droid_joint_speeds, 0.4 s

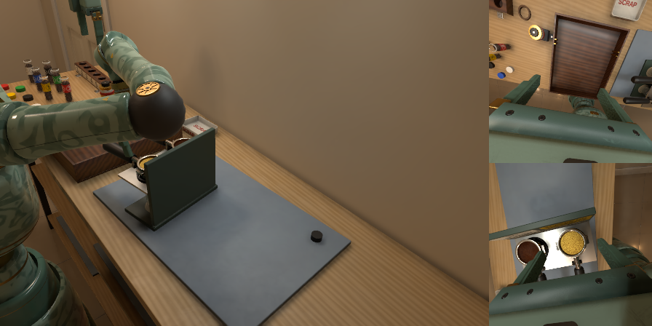R joints 116 47 -93 130 -134 137 110, 384 -232 215, 7 -31 -95, -98 -19 -1, 99. L joints 142 44 -111 98 161 -119 91, 466 234 337, -1 1 -100, 0 -100 -1, 110. Torso joints 285. Base. Camera 45 -959 694, 55 61 -56, 76 -65 4

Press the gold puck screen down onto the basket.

[0.04, -0.28, 0.15, -0.08, 0.12, 0.12, 0.14, 0.09, 0.00, 0.00, 0.00, 0.00, 0.00, 0.00, 0.01, 0.00, 0.000, 0.000, 0.000, 0.000]
